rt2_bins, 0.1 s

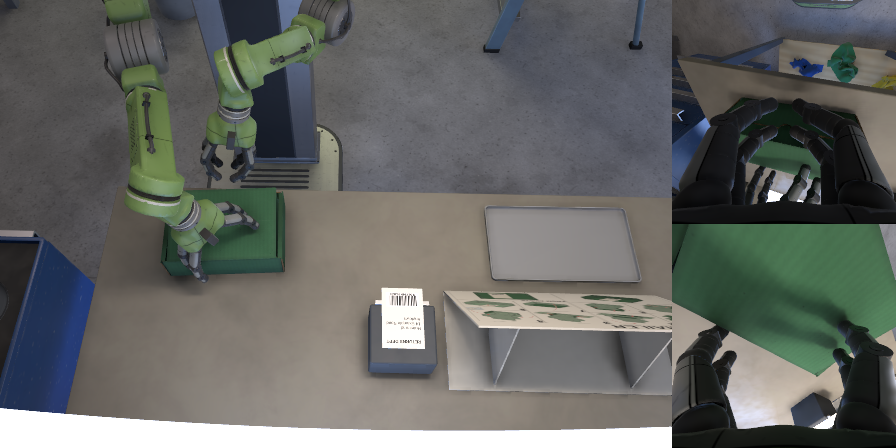R 559 0 905, -9 23 -97, -71 67 22, 122, tips 18 -69 147, 18 68 147, -18 69 147, -18 -69 147. L 394 -8 917, 20 -23 -95, -3 97 -24, 15, tips 18 16 147, 18 -15 147, -18 -15 147, -18 15 147. Base. Camera 1014 228 1898, -45 -1 -89, -2 100 0

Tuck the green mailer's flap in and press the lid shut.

0 127 128 125 123 119 129 42 128 128 128 128 128 128 128 128 128 128 128 128 125 137 132 132 133 127 216 128 128 128 128 128 128 128 128 128 128 128 128 128 128 128
